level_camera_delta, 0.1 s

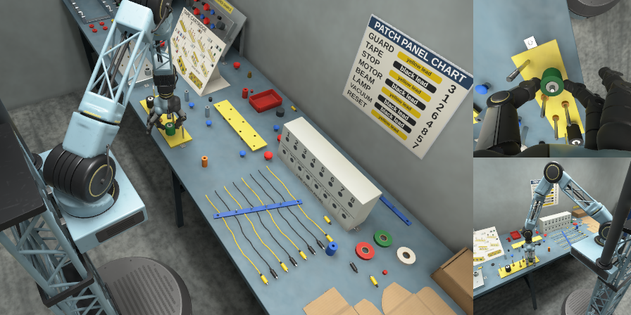R -233 1157 1172, 0 100 0, -99 0 -16, 38, tips 0 -32 176, 30 94 176, 0 29 178, -30 94 177. Base. Camera 1228, 5 76 65, 100 -6 0

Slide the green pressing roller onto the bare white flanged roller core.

R500502500500500500501t500499500i500502500m500501500r500500500 B500500500
